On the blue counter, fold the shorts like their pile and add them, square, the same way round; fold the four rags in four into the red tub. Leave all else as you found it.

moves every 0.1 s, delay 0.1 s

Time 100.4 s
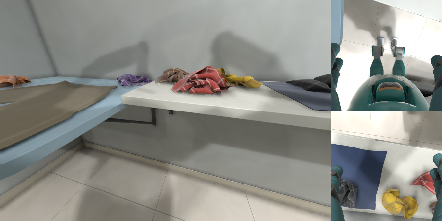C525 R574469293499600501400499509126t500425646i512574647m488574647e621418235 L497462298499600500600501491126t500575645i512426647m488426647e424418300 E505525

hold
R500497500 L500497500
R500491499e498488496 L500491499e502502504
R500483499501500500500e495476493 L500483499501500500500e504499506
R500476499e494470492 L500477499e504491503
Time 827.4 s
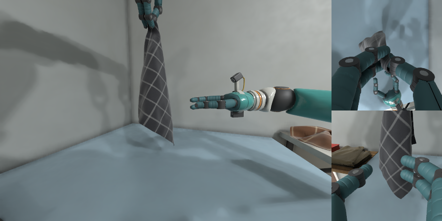C508 R523503334400506502502501600041t500470645i512528646m488528646e618509267 L487445340484593534550478584000t500502645i512497647m488494647e443408271 E495508

L500500501497514505500
L500501502497515505500
L499501502497515505500
L499500501498514506500
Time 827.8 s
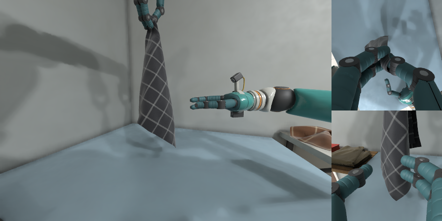C508 R523503334400506502502500600041t500470645i512528646m488528646e618509267 L487445340484593533568487572000t500502645i512497647m488494647e443409272 E495508

L499499501498514505500
L500500501497515505500
L499500502497515505500
L499500502497515505500
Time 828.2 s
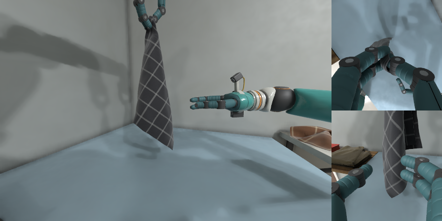C508 R523503334400506502502500600041t500470645i512528646m488528646e618509267 L486445341484593532584495555000t500502645i512497647m488494647e443410273 E495508

L499500502497514505500
L500500501498514505500
L500500501498515505500
L499499502497515505500e502499498
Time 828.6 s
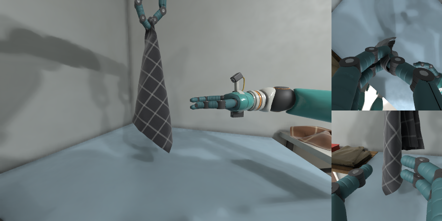C508 R523503333400506502502500600041t500470645i512528646m488528646e618509267 L486445341484593532595505532000t500502645i512497647m488494647e443412274 E495508

L499500502497515505500
L500499501498515505500
L500500501498514505500
L499500502497514505500
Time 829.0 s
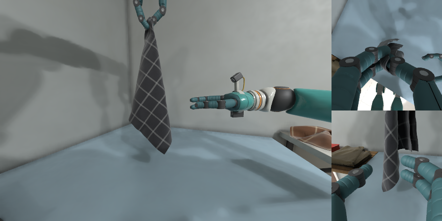C508 R523503334400506502502501600041t500470645i512528646m488528646e618509267 L486444342484594532598513513000t500502645i512497647m488494647e444411274 E495508

L499500502497515505500
L500500501497515505500
L499500501497515505500
L499500501498515505500
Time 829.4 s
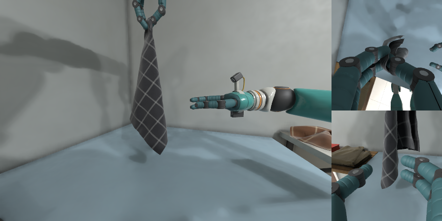C508 R523503334400506502502500600041t500470645i512528646m488528646e618509267 L486444343484594531597520489000t500502645i512497647m488494647e444412275 E495508

L499500501498514505500
L499500501497514505500
L499501501497515504500
L499500501497515504500
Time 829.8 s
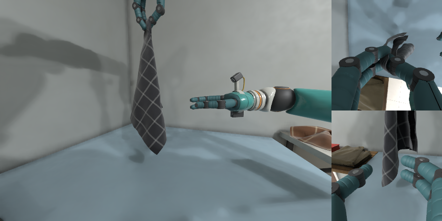C508 R523503334400506502502500600041t500470645i512528646m488528646e618509267 L485445343484594530591526467000t500502645i512497647m488494647e445413276 E495508

L499499500498515505500
L500500500498515505500
L499500501497514505500
L499500501497514505500
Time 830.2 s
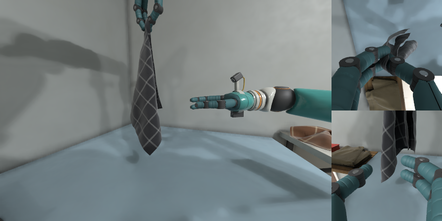C508 R523503334400506502502500600041t500470645i512528646m488528646e618509267 L485445343484594530579531447000t500501645i512497647m488493647e444414276 E495508

L499500501497514504500
L499500501498512503500
L499500500499508503500
L500500500499504502500
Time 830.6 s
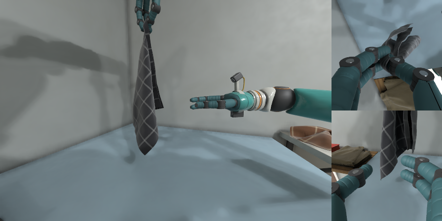C508 R523503334400506502502501600041t500470645i512528646m488528646e618509267 L484445344484594530565533432000t500501645i512497647m488493647e444415277 E495508

hold
hold
hold
hold
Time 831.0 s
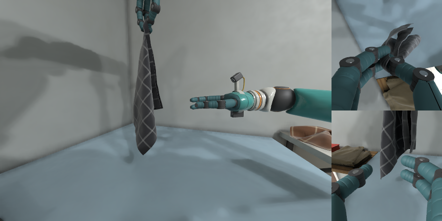C508 R523503334400506502502501600041t500470645i512528646m488528646e618509267 L484445344484594529563533430000t500501645i512497647m488493647e445415277 E495508

hold
hold
hold
hold
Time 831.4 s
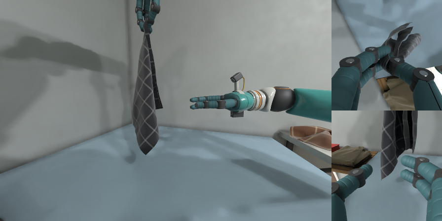C508 R523503334400506502502500600041t500470645i512528646m488528646e618509267 L484445344484594529563533430000t500501645i512497647m488493647e445415277 E495508

hold
hold
hold
hold
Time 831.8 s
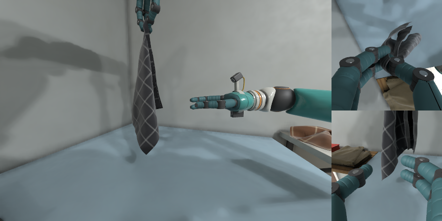C508 R523503334400506502502501600041t500470645i512528646m488528646e618509267 L484445344484594529563533430000t500501644i512497647m488493648e445415277 E495508

hold
hold
hold
hold
